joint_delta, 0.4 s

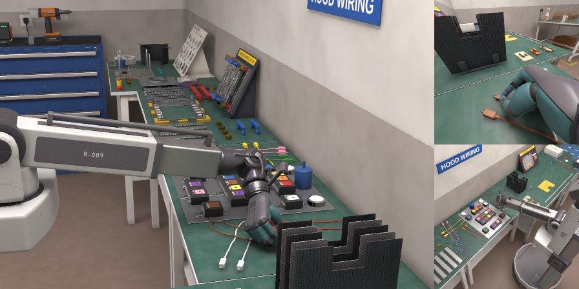R joints -9 78 136 -52 -87 158, 689 -78 19, 52 -39 -76, -60 -80 0, 0, tips 17 40 118, 18 52 120, 6 35 83, -9 30 75, -18 31 67. Torso joints 593. Base. Camera 360 -1213 678, 14 94 -33, 99 -15 0

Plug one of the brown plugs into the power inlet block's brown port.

R503495501501504501518t496482504i496523503m500502504r500501503l500501504 B500500500
